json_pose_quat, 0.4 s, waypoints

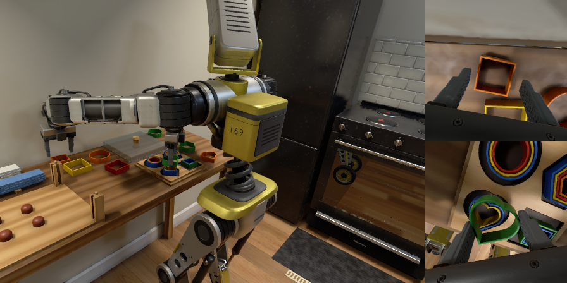R 276 14 70, 0 0 -100, 63 -77 0, 62. L 609 312 56, 20 -2 -98, -12 -99 -1, 71. Base. Camera -483 687 588, 59 -71 -39, -74 -67 10
{"right": {"position": [0.276, 0.014, 0.070], "rotation": [0.000, 0.942, 0.337, -0.001], "gripper": 0.062}, "left": {"position": [0.609, 0.312, 0.056], "rotation": [0.004, 0.993, -0.060, 0.101], "gripper": 0.071}, "base": [0.000, 0.000, 0.000]}

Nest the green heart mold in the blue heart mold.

{"right": {"position": [0.264, 0.024, 0.067], "rotation": [-0.004, 0.914, 0.405, -0.003], "gripper": 0.058}, "left": {"position": [0.609, 0.313, 0.056], "rotation": [0.005, 0.993, -0.059, 0.101]}}
